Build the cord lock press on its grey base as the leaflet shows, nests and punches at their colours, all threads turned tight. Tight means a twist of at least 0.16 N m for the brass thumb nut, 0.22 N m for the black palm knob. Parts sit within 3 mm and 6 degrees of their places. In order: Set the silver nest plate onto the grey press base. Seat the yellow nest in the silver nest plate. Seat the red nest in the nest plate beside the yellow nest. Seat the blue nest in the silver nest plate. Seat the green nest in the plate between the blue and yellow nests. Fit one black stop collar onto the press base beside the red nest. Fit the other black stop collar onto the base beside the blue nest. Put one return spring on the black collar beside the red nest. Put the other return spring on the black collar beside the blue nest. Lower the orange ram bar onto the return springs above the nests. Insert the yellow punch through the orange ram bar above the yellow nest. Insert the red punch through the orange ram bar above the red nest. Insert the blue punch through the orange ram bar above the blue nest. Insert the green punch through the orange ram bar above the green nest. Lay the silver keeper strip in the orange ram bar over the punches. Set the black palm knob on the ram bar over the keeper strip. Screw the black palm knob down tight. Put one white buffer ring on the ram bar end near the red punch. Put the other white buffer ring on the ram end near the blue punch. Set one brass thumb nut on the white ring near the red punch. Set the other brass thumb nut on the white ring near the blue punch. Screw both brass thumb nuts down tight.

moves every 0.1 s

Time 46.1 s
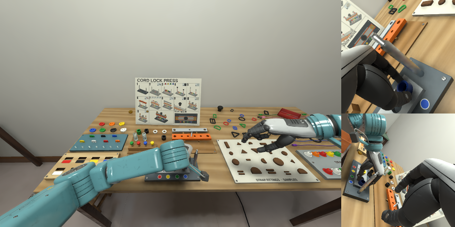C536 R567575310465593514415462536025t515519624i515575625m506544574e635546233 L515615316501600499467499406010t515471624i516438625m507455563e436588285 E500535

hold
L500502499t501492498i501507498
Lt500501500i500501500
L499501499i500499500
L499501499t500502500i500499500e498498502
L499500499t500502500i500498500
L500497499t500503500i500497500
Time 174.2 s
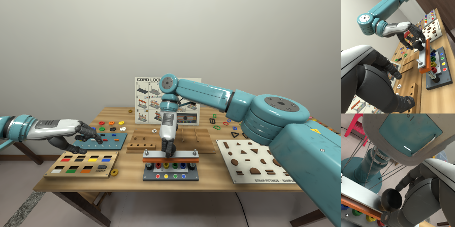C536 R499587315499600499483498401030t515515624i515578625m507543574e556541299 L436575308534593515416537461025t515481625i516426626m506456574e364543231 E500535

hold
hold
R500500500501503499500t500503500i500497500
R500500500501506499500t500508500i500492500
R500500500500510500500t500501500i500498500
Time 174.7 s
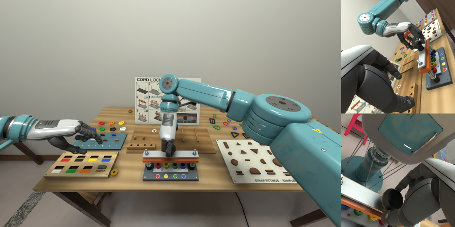C536 R499587316501600500478500402024t515519625i515574625m507543574e556541299 L436575308534593515416537461025t515481625i516426626m506456574e364543231 E500535

R500500500500516500500t501508499i501493499m500500499
R500500500500530500500t502518496i502484496m500500497e530499500
R500500500500545500500t503528492i503474492
R500500500500552501500t503527492m500500497e553496493
R500499500500554501500t503528492i503474492m500500497
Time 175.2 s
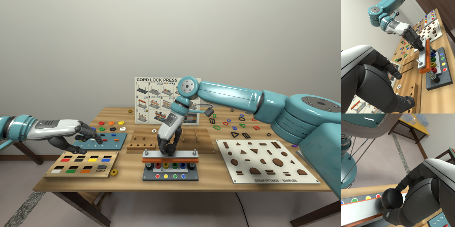C536 R499587316501600500420501440020t514522624i516571625m507543571e573540298 L436575308534593515416537461025t515481625i516426626m506456574e364543231 E500535

R499499500500554501500m500500497e546484486
R499499500500553501500m500500497
R499499500499548501500m500500497e523467486
R499499500499542502500
R499499500500539501500t505529491m500500497e501460489
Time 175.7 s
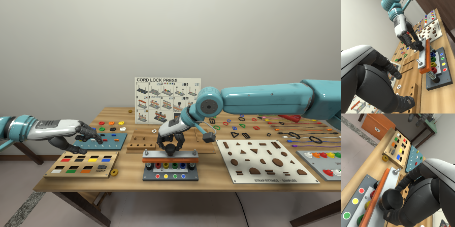C536 R499587316501600500401501515021t513521624i517570625m507543566e590527291 L436575308534593515416537461025t515481625i516426626m506456574e364543231 E500535

R499499500500538501500
R499500500499537500500e491478496
R499500500499538500500t506529491m500501498e493503505
R499500501500545500500e487512510 Le500500500
R499500501501552500500
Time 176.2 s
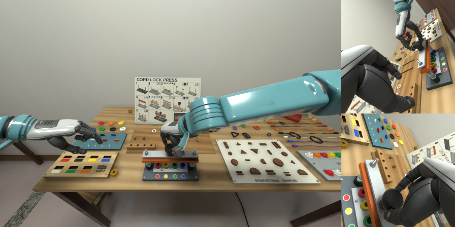C536 R499587316500600499443501582021t513522624i516571625m507544563e586520290 L436574308534593515416537461025t515481625i516426626m506456574e364543231 E500535

R499499501501555500500
R499499501500555500500e452493510
R499500501500555500500t507528492m500501500
R499500500500555499500e447497505
R499500500500555499500
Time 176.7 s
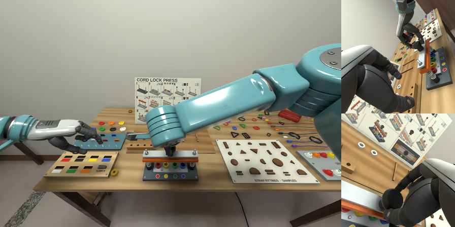C536 R500588316499600500537501593021t514521624i516571625m507545563e563518295 L436575308534593515416537461025t515481625i516426626m506456574e364543231 E500535

R499500500500555499500
R499500499500555499500e462525505
R500500499500555499500
R500500499499555499500
R500500499499548499500e474508497
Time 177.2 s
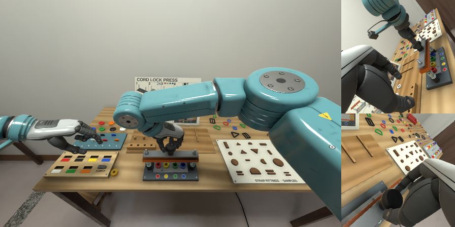C536 R500587316499600500598501520021t515521624i516571625m507545563e545527296 L436574308534593515416537461025t515481625i516426626m506456574e364543231 E500535

R500500499500529499500
R500500499500510499500
hold
hold
Rt505525493i502478493
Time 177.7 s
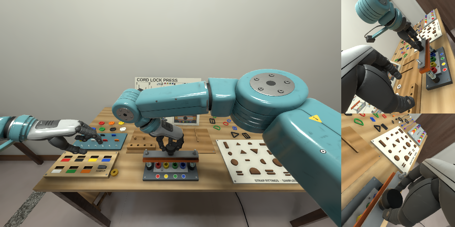C536 R500587315500600500600500504022t515521624i516571625m507545563e541527295 L436575308534593515416537461025t515481625i516426626m506456574e364543231 E500535

R500501500t502510498i500491498
Rt499500500i500501500
R500500500500497500500t499499500
R501500501500478500500t500499500i501502500
R501500502500457500500t500498500e521497504
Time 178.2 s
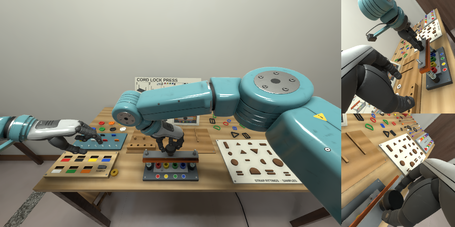C536 R500587316500600500597500526026t515518624i516573625m507545563e543527296 L436575308534593515416537461025t515481625i516426626m506456574e364543231 E500535

R500499501500446500500t500496500i500504500m500500501
R500499501500444500500t499495499i499504500m500499505
R500499501500444500500t500497500i499504500m500498507e538489500
R499500501500444500500t500499500m500498508
R499500501500444500500t500501500m500500506e546494496
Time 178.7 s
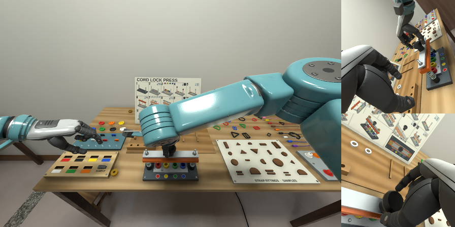C536 R499587316500600500528500596031t515514624i516578625m507543571e561523297 L436575308534593515416537461025t515481625i516426626m506456574e364543231 E500535

R499500501500444500500t500501500
R499500500500444500500m500501502
R500501500500445500500e549508490
R500500501499449500500
R499499500499452500500
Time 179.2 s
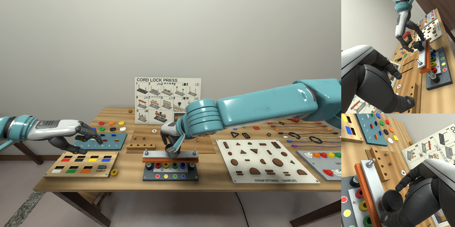C536 R499587316501600500436501577031t515515624i516578625m507544574e585525293 L436575308534593515416537461025t515481625i516426626m506456574e364543231 E500535

R499500500499455501500
R499500501500458501500
R499500501500460501500
R499500500500460500500e499517504
R500500500500459500500
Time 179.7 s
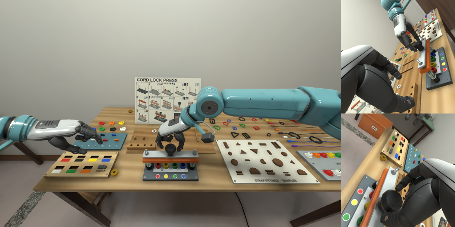C536 R499587316500600499401500511031t515515624i516578625m507544574e591532292 L436575308534593515416537461025t515481625i516426626m506456574e364543231 E500535

R499500499500456500500
R499501498500451500500e473521512
R500501498501447500500
R500500499501444500500
R500500499500443500500e446504510
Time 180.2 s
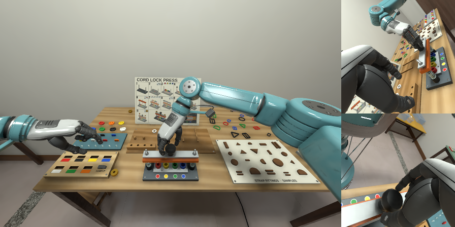C536 R499587316500600500424500435031t515515624i516578625m507544574e575543298 L436575308534593515416537461025t515481625i516426626m506456574e364543231 E500535

R500500499500444500500
R500500499501449499500
R501500499501469499500
R501500500501488499500
R501500501501498499500
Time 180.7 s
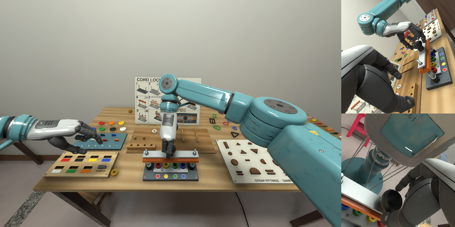C536 R499587315500600499484499401031t515515624i516578625m507544574e555543299 L436575308534593515416537461025t515481625i516426626m506456574e364543231 E500535

hold
Rt500503500i499497500
R500501500501503500500t500509500i499492500
R500501500500507500500t500502500i500499500
R500500500500511500500t500509499i501493499m500500499e511498500
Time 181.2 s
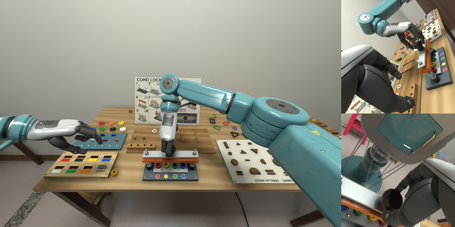C536 R499587315500600500477500403025t515518624i515574625m507544574e556543299 L436575308534593515416537461025t515481625i516426626m506456574e364543231 E500535

R500500499500517500500t501518496i502484496m500500497
R500500500500532500500t503528493i503474493
R500500500500546500500t504527493m500500497e546500497
R500500501500552500500t504529492i503475493m500500497
R500500501500554501500i503475492m500500497e551492489
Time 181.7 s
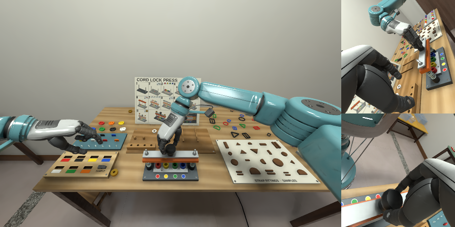C536 R499587316501600500419501441021t514521624i515570625m507544569e574542298 L436575308534593515416537461025t515481625i516426626m506456574e364543231 E500535

R500500501500554501500m500500497
R500500500499553501500m500500497e536478486
R499500500499548501500e523467487
R499500500500543501500m500500497
R499500500500540501500
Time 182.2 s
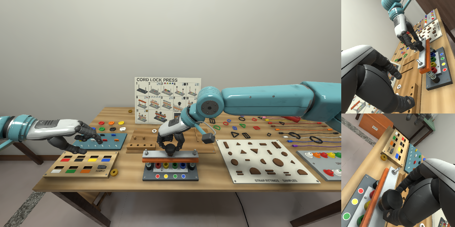C536 R499587316500600500403500525021t513521624i514570625m507544565e590529291 L436574308534593515416537461025t515481625i516426626m506456574e364543231 E500535

R500500500499538501500e498476494
R499500499499537500500m500501498e495496501
R499501500500541500500e491511507
R500501501500548500500
R500500501500553500500
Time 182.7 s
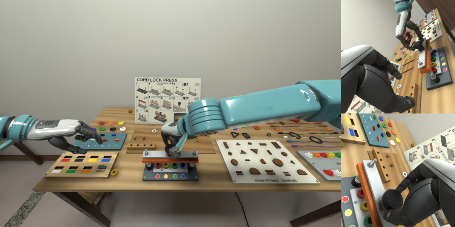C536 R499587316499600499448500585022t513521624i514570625m507545562e587525292 L436575308534593515416537461025t515481625i516426626m506456574e364543231 E500535

R500500500500555499500
R500500500500555499500e450495511
R500500500500555499500e446493507
R500500500500555499500e447492503
R500500499500555499500
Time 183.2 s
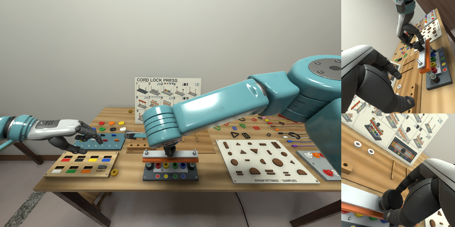C536 R500587316499600500543500590022t513521624i514570625m507545562e563522296 L436575308534593515416537461025t515481625i516426626m506456574e364543231 E500535

R500501499500555499500e454502499
R500500499500555499500e461516501
R500500498500555499500
R500501498499555499500e470513498
R499500499500543499500e477500495
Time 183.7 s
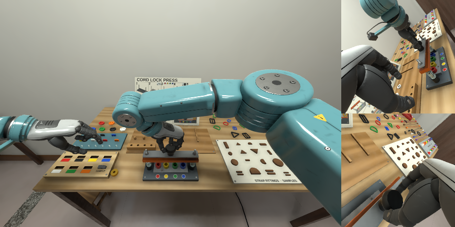C536 R500587315500600500599500515022t514521624i514570625m507545562e544528296 L436575308534593515416537461025t515481625i516426626m506456574e364543231 E500535

R500500499500522500500
hold
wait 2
R500501500t502515497i502487497
Rt499500500i500499500
Rt500499500i500501500
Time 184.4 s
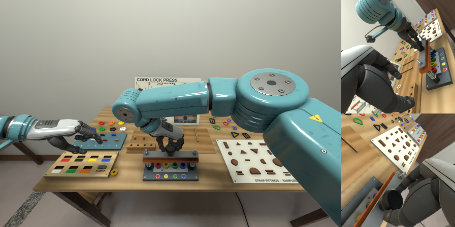C536 R500587315500600500600500504024t513519624i514571625m507545562e542527296 L436574308534593515416537461025t515481625i516426626m506456574e364543231 E500535

R500500500500496500500t500499500i500501500
R500500501500477500500t500499500i500502500
R500500501500457500500t500498500i500502500e520496503
R500500501500446500500t501495500i501506500m500499504
R500500501500444500500t501496500m500498507
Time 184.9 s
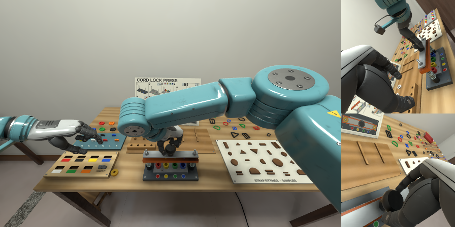C536 R500588316500600500578500562030t514515624i515576625m507544564e549526297 L436575308534593515416537461025t515481625i516426626m506456574e364543231 E500535

R500500501500444500500t501498500m500499508
R499500501500445500500t501500500m500500506
R499500501500445500500t501501500m499500505e548495497
R499500500500444500500
R499499500500444500500e552504492
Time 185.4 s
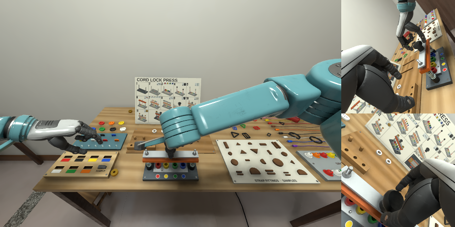C536 R499588316500600500488500599031t515515624i515579625m506543573e572523296 L436575308534593515416537461025t515481625i516426626m506456574e364543231 E500535

R499499500500445500500m500500501
R499500501500448501500e540507489
R499500500499452501500
R500500500499455500500
R500500501500458500500
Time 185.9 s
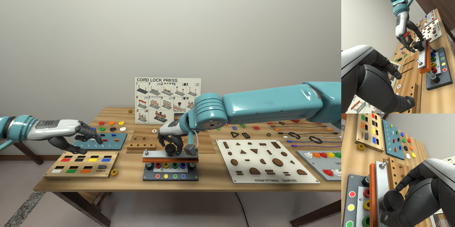C536 R499588316501600500415501552031t515515624i515579625m506543574e590527291 L436575308534593515416537461025t515481625i516426626m506456574e364543231 E500535

R499500501500460501500
R499500500500460501500e497518505
R499500500500459500500
R499500500500457500500
R500501499500451500500
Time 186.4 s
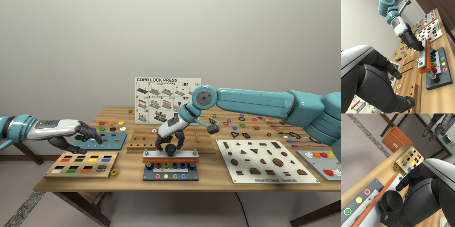C536 R499587316500600499402500479031t515515624i515579625m506543574e588537294 L436575308534593515416537461025t515481625i516426626m506456574e364543231 E500535

R500501498501446500500e463516513
R500500498501444500500
R500499498501444500500
R500501499500444499500e443500506
R500501499500449499500
